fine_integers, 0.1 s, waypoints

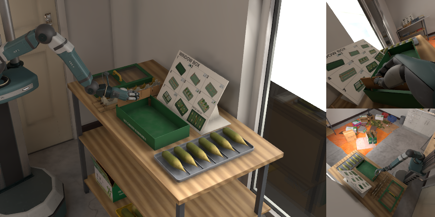R 569 516 964, 15 93 -33, 99 -15 1, 0, tips 16 41 124, 21 54 124, 5 53 124. Base. Camera 2164 -837 2199, -61 59 -54, 70 72 0
56857,51584,96438,-15802,-13653,-11318,0,1589,4074,12386,2064,5413,12428,487,5321,12386,0,0,0

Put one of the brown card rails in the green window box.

57019,51640,95271,-15778,-13665,-11306,0,1674,5317,11913,2052,4728,12164,496,4720,12064,-51,0,1
